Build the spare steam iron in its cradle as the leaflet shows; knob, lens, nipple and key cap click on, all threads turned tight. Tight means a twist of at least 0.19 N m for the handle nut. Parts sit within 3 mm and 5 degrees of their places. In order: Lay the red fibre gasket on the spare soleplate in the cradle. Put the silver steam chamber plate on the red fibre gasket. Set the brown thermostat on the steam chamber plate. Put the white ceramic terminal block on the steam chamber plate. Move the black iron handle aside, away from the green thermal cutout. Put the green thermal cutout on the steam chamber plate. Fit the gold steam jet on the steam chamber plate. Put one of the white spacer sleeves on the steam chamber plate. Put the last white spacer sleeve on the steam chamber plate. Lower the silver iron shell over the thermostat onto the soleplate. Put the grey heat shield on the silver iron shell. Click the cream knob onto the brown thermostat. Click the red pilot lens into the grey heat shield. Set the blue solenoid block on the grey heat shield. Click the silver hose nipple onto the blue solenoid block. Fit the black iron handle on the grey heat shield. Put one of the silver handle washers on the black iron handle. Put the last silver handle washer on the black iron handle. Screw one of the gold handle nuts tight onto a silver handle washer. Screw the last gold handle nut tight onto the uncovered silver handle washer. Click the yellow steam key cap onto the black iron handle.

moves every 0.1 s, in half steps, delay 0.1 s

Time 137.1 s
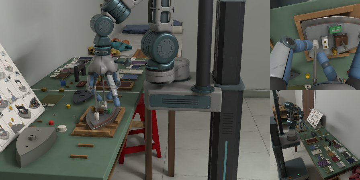C518 R468602560498600502411499455019t500481657i621500641m500519657r379500641e524496580

R499416501i502500498e544502507
R500418500e533504510
R500428500e524504508
R500448500
R500466500
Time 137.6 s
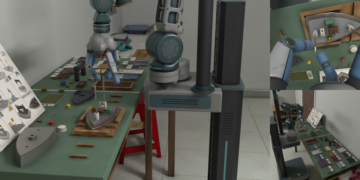C518 R468582560498600502411499455019t500481657i624500638m500519657r376500638e535497581

R500484500
hold
R500500500
hold
Rt500499500m500501500
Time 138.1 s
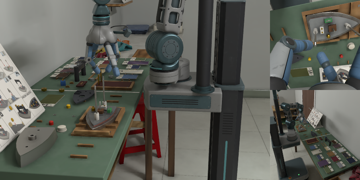C518 R468577560498600503411499455019t500481657i624500638m500519657r376500638e536497582

Rt500489504i496500504m500511504r504500504
Rt500465508i486500511m500535508r514500511
Rt500442504i476500516m500559504r524500516
Rt500442497i474500516m500562497r526500516
Rt500459492i481500510m500545492r519500510
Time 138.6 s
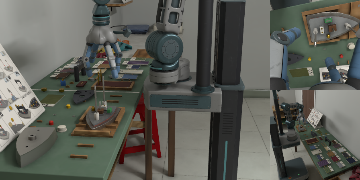C518 R468577560498600503411500455106t500435665i608500650m500560665r392500651e536497582

Rt500481494m500523493
hold
hold
R491498487500498500500
R482498471500496500500
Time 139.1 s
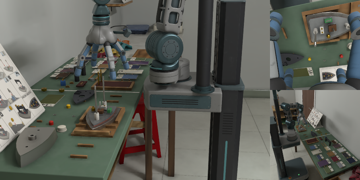C518 R468577560498600503411500455160t500407657i594500657m500593657r406500657e536497582

R470500449500494500500
R458502433500492500500
R442506420497490500500
R428512414497488500500
R418520418497486500500
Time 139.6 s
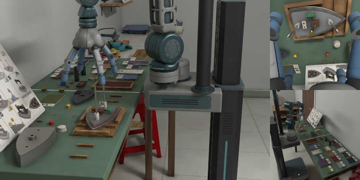C518 R455578541499600503415500448160t500407657i594500657m500593657r406500658e517496573

R415528423497486500500
R413538427497488500500
R416544428496488501500
R422548422496488501500
R432550419496490501500
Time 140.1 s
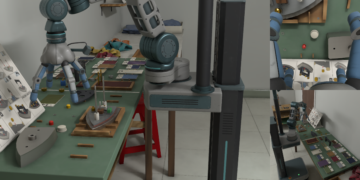C518 R433588521500600502421501438160t500407657i594500657m500593657r406500658e491505559

R441554413497490500500
R449552411499492501500
R460546420497494503500
R470538433496494501500
R478528452
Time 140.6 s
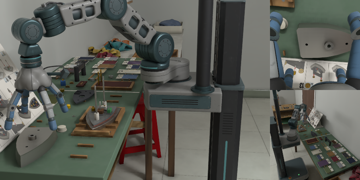C518 R422600501500600501426501433160t500407657i594500657m500593657r406500658e476521547

R485520468
R492508485
R496500496499498501500
hold
R500500500
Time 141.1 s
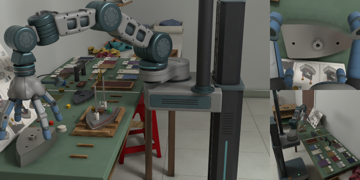C518 R419603495500600501427501432160t500407657i594500657m500593657r406500658e472529543

R500502500
R500512500499500501500
R501524499
R501536499
R500540500e503514492
R500536500
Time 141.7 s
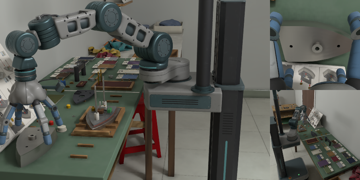C518 R420608494500600500427500432160t500407657i594500657m500593657r406500658e472530543

R501528499
R500522500
R499516501
hold
hold
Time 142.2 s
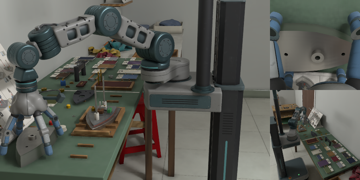C518 R419616494500600500427500432160t500407657i594500657m500593657r406500658e472533541

hold
Rt500505500i494500500m500495500r505500500
hold
Rt500505500i495500500m500495500r504500500
Rt500505500i495500500m500495500r504500500
Rt500505500i495500500m500495500r504500500
Rt500505500i495500500m500495500r504500500
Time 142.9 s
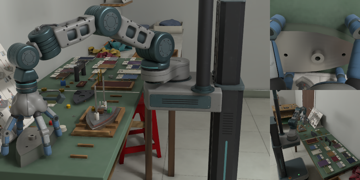C518 R419616494500600500427500432154t500414658i587500658m500587658r412500658e472533541

Rt500499500i495500500m500495500r504500500
R500500500i495500500m500495500r499500500
Ri495500500m500496500
Ri496500500m500496500
Ri496500500m500496500
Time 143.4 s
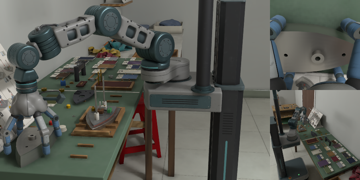C518 R419616494500600500427500432145t500414657i577500658m500578658r413500658e472533541

Ri496500500m500496500
Ri495500500m500496500
Ri495500500m500496500
Ri495500500m500496500
Ri495500500m500495500
Ri495500500m500495500
Ri495500500m500495500
Ri495500500m500495500
Ri495500500m500495500
Ri495500500m500495500
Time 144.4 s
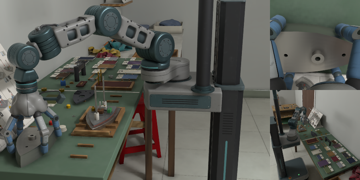C518 R419616494500600500427500432133t500414657i565500658m500566658r413500658e472533541

Ri501500500m500495500
Rt500504501i495500500m500495500r505500501
Rt500511502i484500499m500485499r516500503
Rt500518503i474500497m500475497r527500504
Rt500518503i472500497m500472497r528500504
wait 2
R500490500
R501478501
R500458500
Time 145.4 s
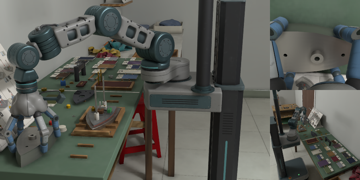C518 R420615494500600500427500432125t500418658i562500657m500562657r417500658e472533541

R501442504
R510420518
R521404535500502500500
R533396551500504500500
R543400563500506500500
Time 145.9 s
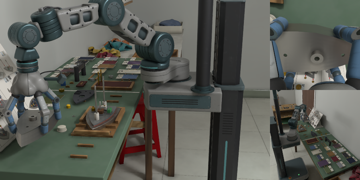C518 R421599498499600500426499432125t500418658i562500657m500562658r417500658e476523546

R553408571
R563416576501504499500e575434554
R571430582501504499500e584444554
R578444583501506499500
R583462587
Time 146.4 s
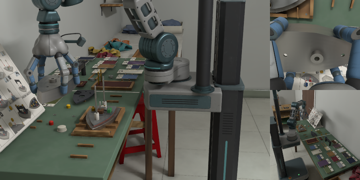C518 R436576517499600499424498435125t500418658i562500657m500562658r417500659e494504560

R587480588503504497500i473501497r526501504
R590502586503504497500i473501497r526501504
R588520580501506499500i473501497r526501504
R572534565i473501496r526502503
R551542548503502497500i473502496r526502503
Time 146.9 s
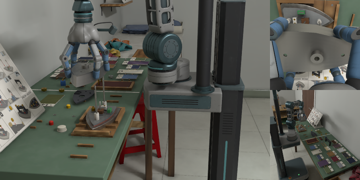C518 R459573539499600498421498439125t500418658i562500658m500562658r417500659e520496576

R528540526503502497500i473502496r526502503
R512530511i473502496r526502503
R503516503i473502496r526502503
Ri473502496r526502503
R500498500i473502496r526502503
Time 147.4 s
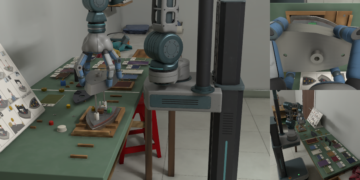C518 R466582545500600499420499440125t500418658i562500657m500562658r417500659e527496579

Ri473502496r526502503
Ri473502497r526502503
R500502500503500500500i473502497m501473497r526502503
R500508497i473502497m501473497r526502503
R500508497i473502497m501473497r526503503
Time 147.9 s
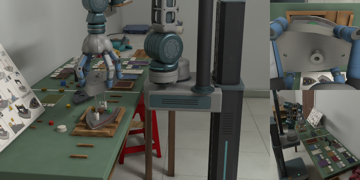C518 R466583545500600501420500440125t500418658i562500658m500562658r417500659e526496579

R500508500i473502496r526503503
R501506501i473502496r526503503
R500506500i473503496r526503503
R500506500i473503496r526503503
R501506501i473503496r525503503
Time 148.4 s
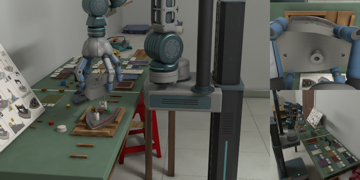C518 R466586545500600501420500440125t500418658i562500658m500562658r417500659e525496578

R501506501i473503496r525503503
R500506500i473503496r525503503
R500506500t500515502i473503496r525503503
R500506500i473503497m501473497r525503503
R500506500i473503497m501473497r525503503
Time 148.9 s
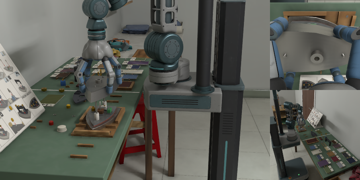C518 R466588545500600501420500440125t500418658i562500658m500562658r417500659e524496578

R500506500i473503497m501473497r525503503
R501506501i473503497m501473497r525504503
R501506501i473503497m501473497r525504503
R500504500i473503497m501473497r525504503
Ri473503497m501473497r525504503
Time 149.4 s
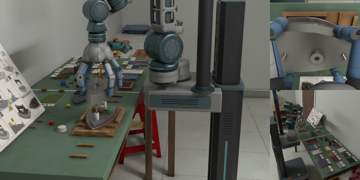C518 R466590545500600501420500440125t500418658i562500658m500562658r417500659e524496577

Ri473504497m501473497r525504503
Ri473504497m501473497r525504503
R500498503i473504497m501473497r525504503
R500510503i473504497m501473497r525504503
R500522503500502500500i473504496m501473496r525504503
R500538500i473504496m501473496r525504503
R501548501i473504496m501473496r525504503
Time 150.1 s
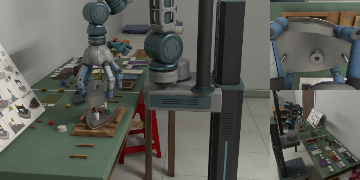C518 R466593545500600501420500440125t500418658i562500658m500562658r417500659e522496577

R500552500i473504496m501473496r525504503
R500550500i473504496m501473496r525504503
R501540501i473504496m501473496r525504503e480504481
R501528501i473504496m501473496r524504503
R500518500i473504496m501473496r524504503
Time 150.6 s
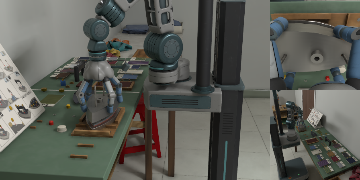C518 R466606545500600501419501441125t500418658i562500658m500562658r417500659e516496573

R500514500i473504496m501473496r524504503
R500508500i473504496m501473496r524505503
Ri473504497m501473497r524505503
Ri473504497m501473497r524505503
Ri473504496m501473496r524505503
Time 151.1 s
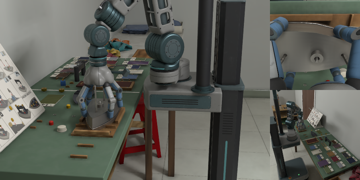C518 R466610545500600501419500441125t500418658i562500658m500562658r417500659e513497571

R501500501t500512502i478503498m501478498r519504503
Rt500504501i492501500m500492500r507501502
Rt500499500i501500500m500501500r499500500
Rt500497500i503500500m500503500r497500500
Rt500495500i505500500m500505500r496500500
Rt500490500i523500499m500523499r493500500
Ri525500499m500525499r493500499
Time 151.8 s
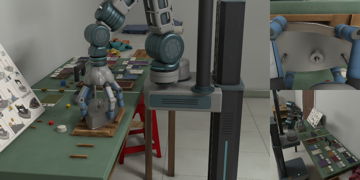C518 R466610545500600501419500441132t500415658i565500658m500565658r413500659e513497571

Rt500498499i519500499m500518499
R500498500t500504499i507500499r500500499
R500484500t500504500r504500500
R499468501t500502500
R492452515r503500500
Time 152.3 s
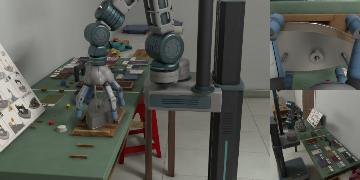C518 R466608545500600501419500441158t500411657i588500657m500588657r409500658e514497572

R481440533
R463440558
R445448579
R430466595
R424484604
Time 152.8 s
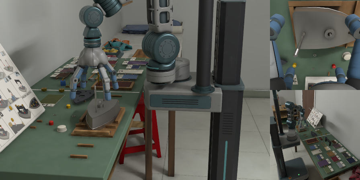C518 R459594556499600500420500441158t500412658i588500657m500588657r412500658e519496579

R433502608
R446516613
R461528618
R472534622e453502526
R481536611
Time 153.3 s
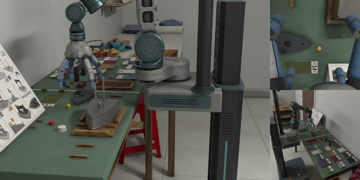C518 R443595586500600500420500440158t500412658i588500657m500588657r412500658e506496586

R489536593
R495532566
R499524541
R502514517500500500500
R501506504
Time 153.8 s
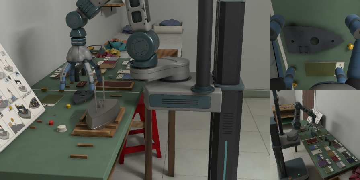C518 R440604608500600500420500441158t500412658i588500657m500588657r412500658e496496593

hold
hold
R499512499t500505500i494500501m500495500r504500500
R496526498
R496538498t500505500i494500500m500495500r504500500
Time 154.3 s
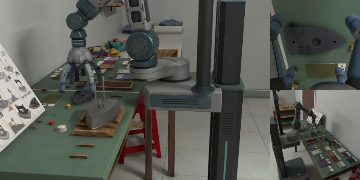C518 R440606608500600500420500440156t500413658i587500657m500587657r413500658e495496593

R497542500501500501500t500503500m500497500r504500500
R500536500t500507501i489500502m500488502r511500502
R500528500t500501500i499500500m500499500r502500500
R500520500i502500500r499500499
R500516500
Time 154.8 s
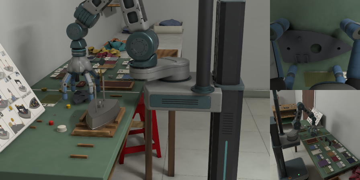C518 R440616608500600501420500440137t500421658i577500659m500577659r422500659e488498595

hold
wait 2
R500500500
Rt500504500i496500500m500495500r505500500
hold
Rt500504500r505500500
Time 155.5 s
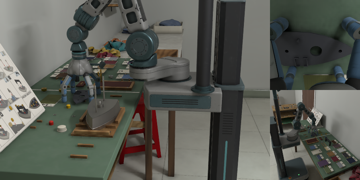C518 R439618608500600501420500440141t500420658i581500658m500580658r419500657e486498596

Rt500504500i496500500m500496500r505500500
Rt500504500m500495500r505500500
Rt500504500i496500500r505500500
Rt500504500i496500500m500495500r505500500
Rt500504500i496500500m500495500r505500500
Rt500499500i496500500m500495500r500500501
Ri496500500m500495500
Ri496500500m500495500
Ri496500500m500495500r499500500
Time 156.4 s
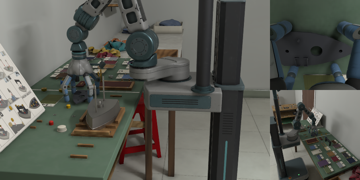C518 R439618608500600501420500440122t500426658i570500658m500567658r427500658e486498596

Ri496500500m500495500
Ri496500500m500495500
Ri496500500m500495500r499500500
Ri496500500m500495500
Ri496500500m500495500
Ri496500500m500495500
Ri496500500m500495500r499500500
Ri496500500m500495500
Ri495500500m500495500
Ri495500500m500495500
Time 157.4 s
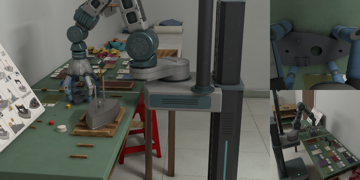C518 R439618608500600501420500440109t500426658i560500658m500554658r425500658e486498596

Ri495500500m500495500r499500500
Ri495500500m500495500
Ri495500500m500495500
Ri499500500m500499500
Rt500506501i491500499m500491498r509500501
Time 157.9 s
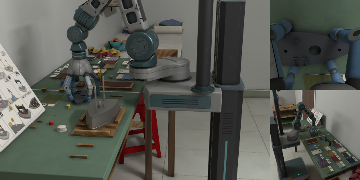C518 R439618608500600501420500440103t500426658i554500658m500548658r425500658e486498596

Rt500513501i482500497m500482496r519500501
Rt500516500i476500494m500476493r524500500
hold
Ri478500495
Rm500478494
hold
R500498500
R500490500
R500480500
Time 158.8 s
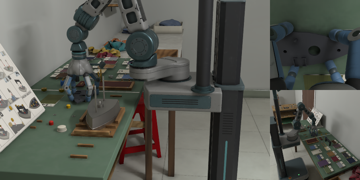C518 R439618608500600501420500440098t500430658i551500657m500547657r429500658e486498596

R500468500
R502458496
R501442480
R504430459
R508424437
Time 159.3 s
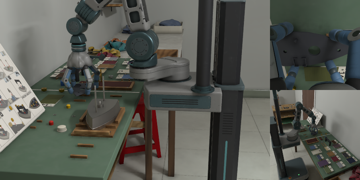C518 R440608606499600501420500441098t500430658i551500657m500547657r429500658e494496593

R510422418500502500500
R515426406
R521430401
R528438397499500499500i479501495m501478494r520501500
R535448396e544500474
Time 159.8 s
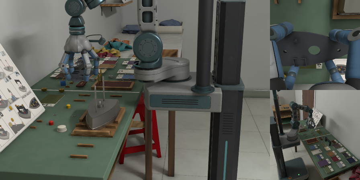C518 R443588585499600501419500441098t500430658i551500657m500547657r430500658e511496586

R545458395i479501495m501478494r520501500
R554468395i479501495m501478494r520501500
R561478400i479501495m501478494r520501500
R563486408499502499500i479501495m501478494r520502500
R556498425i479501495m502478494r520502500
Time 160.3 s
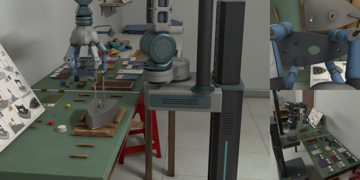C518 R455577557499600501419500442098t500430658i551500657m500547657r430500658e522496580

R544506444i479502495m502478494r520502500
R524514467i479502495m502478494r520502500
R512518484i479502495m502478494r520502500
R504514496i479502495m502478494r519502500
Ri479502495m502478494r519502500
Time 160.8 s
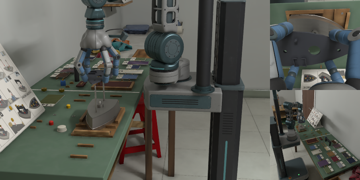C518 R465579544500600501418500443098t500430658i551500657m500547657r430500658e526496578

Ri479502495m502478494r519502500
Ri479502495m502478494r520502500
Ri479502495m502478494r520502500
R500502500i479502495m502478494r519502500
R497504500500500503500i479502495m502478494r519502500
R497506500i479502495m502479494r519502500
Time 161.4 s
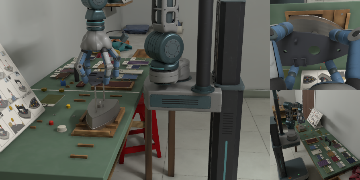C518 R466580544500600500418500442098t500430658i551500657m500547657r429500658e526496578

R500506500i479502495m502479494r519503500
R501506501i479502495m502478494r519503500
R500506500i479502495m503478494r519503500
R500508500i479503495m503478494r519503500
R500508500i479503495m503479494r519503500
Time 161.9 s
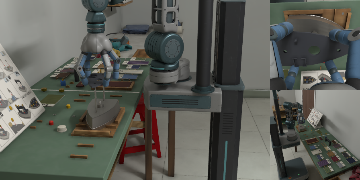C518 R465582544498600500418499442098t500430658i551500657m500547657r429500658e526496578

R500508500i479503495m503478494r519503500
R500508500i479503495m503478494r519503500
R500508500i479503495m503478494r519503500
R500508500i478503495m503478494r519503500
R500506500i478503495m503479494r519503500
